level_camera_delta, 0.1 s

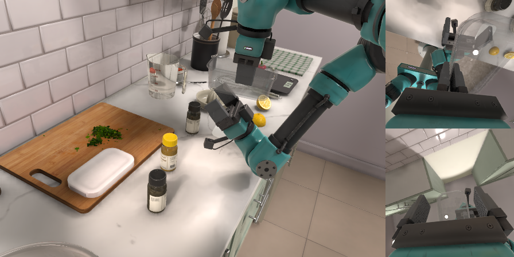R 99 354 701, -68 -70 21, -29 -1 -96, 94. L 145 270 645, 2 100 6, 30 -7 95, 7. Camera 566, 5 54 84, 100 -10 0

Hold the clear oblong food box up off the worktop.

R500500500 L498520499500500500497
